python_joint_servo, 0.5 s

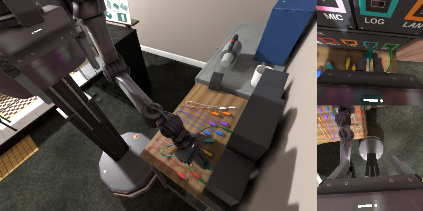R joints 155 16 -111 124 -50 50 -156, 308 -6 495, 0 0 -100, 0 -100 0, 110. L joints 1 -4 -14 82 17 -42 -2, 575 132 73, 65 1 -76, 3 -100 1, 15. Torso joints 874. Base. Camera 627 -61 676, -49 41 -77, 77 61 -16
right.servo_j([2.698, 0.284, -1.938, 2.163, -0.871, 0.871, -2.715])
right.gripper.move(0.110)
left.servo_j([0.010, -0.073, -0.247, 1.429, 0.305, -0.736, -0.039])
left.gripper.move(0.015)
torso.move(0.874)
base.move(0.000, 0.000, 0.000)

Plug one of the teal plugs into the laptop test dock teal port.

left.servo_j([0.032, -0.074, -0.239, 1.406, 0.296, -0.736, -0.036])
left.gripper.move(0.007)
